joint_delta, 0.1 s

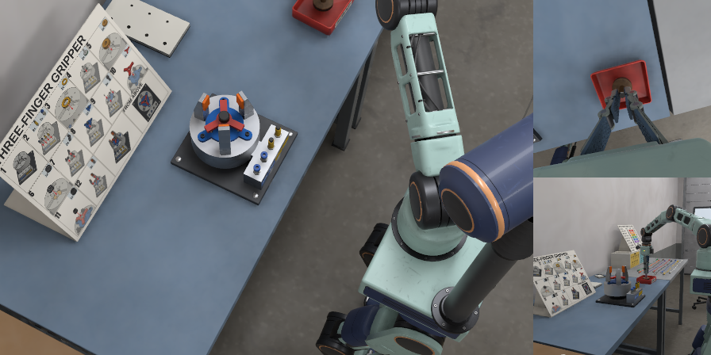R joints 53 67 15 48 -15 66 -37, 490 -492 84, 0 1 -100, -6 -100 -1, 13. Torso joints 411. Base. Camera 49 682 1849, 17 -35 -92, -89 -47 1

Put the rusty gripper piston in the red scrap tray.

R499506497507498482502488 B500500500
